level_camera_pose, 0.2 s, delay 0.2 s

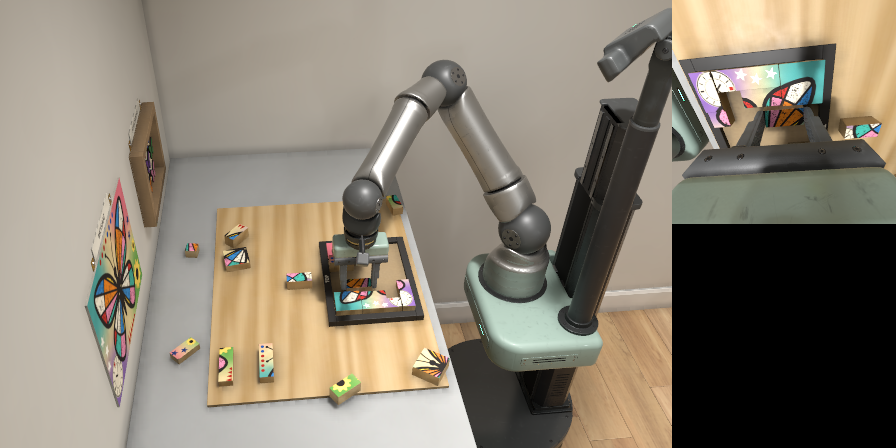R 56 1016 1051, 0 100 0, -100 0 -10, 54. Base. Camera 1066, 0 63 78, 100 -1 0
R514754513500600500400500490054 B500500500

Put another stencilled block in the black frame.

R514756513500600500400500490048
